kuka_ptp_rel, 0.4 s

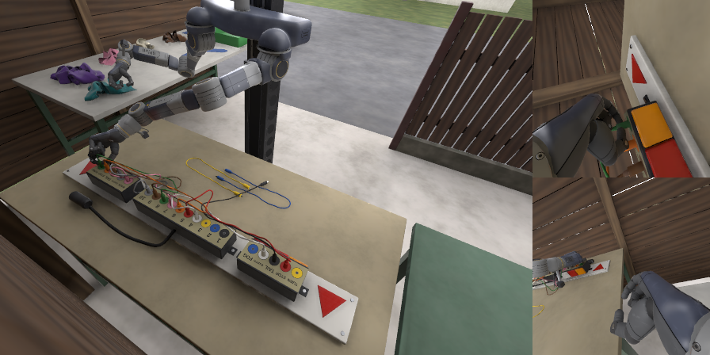R joints 98 50 -58 78 104 -89 -5, 396 -431 922, 8 82 -57, 100 -9 0, 11, tips 18 28 106, 18 65 108, 7 43 75, -10 41 66, -22 39 59. L joints -8 83 -114 49 22 -47 29, 717 -47 866, 70 51 -51, -59 81 0, 0, tips 17 -37 105, 18 -58 109, 6 -45 63, -10 -43 56, -22 -42 51. Torso joints 514. Base. Camera 866 805 1482, -58 -43 -70, -64 77 6

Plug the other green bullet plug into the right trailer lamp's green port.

R: PTP_REL {A1 0.08, A2 0.00, A3 0.02, A4 0.07, A5 0.04, A6 -0.06, A7 0.02}
R: GRIP(11.3)
L: PTP_REL {A1 0.31, A2 0.88, A3 0.49, A4 0.78, A5 0.80, A6 -0.47, A7 -0.97}
